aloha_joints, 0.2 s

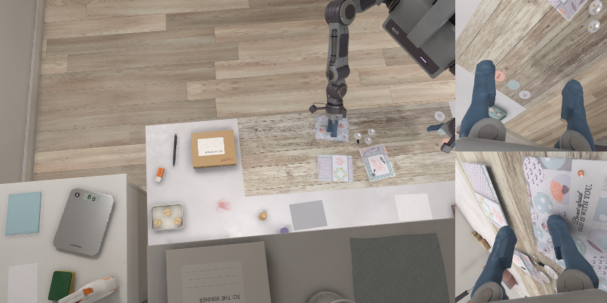R joints 103 4 47 86 7 5 27, 467 72 32, 37 61 -70, -35 -61 -71, 35. L joints 170 -18 -45 127 -35 -53 -15, 275 325 236, 0 0 -100, 0 -100 0, 72. Torso joints 446. Base. Camera 1081 185 1318, -16 -22 -96, -82 58 0
[2.960, -0.318, -0.780, 2.217, -0.613, -0.925, -0.255, 1.00, 1.804, 0.078, 0.813, 1.506, 0.129, 0.081, 0.474, 0.48, 0.446, 0.000, 0.000, 0.000]

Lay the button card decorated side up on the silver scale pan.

[2.961, -0.320, -0.780, 2.218, -0.613, -0.925, -0.255, 1.00, 1.861, 0.224, 0.759, 1.727, 0.083, 0.160, 0.419, 0.49, 0.446, 0.000, 0.000, 0.000]
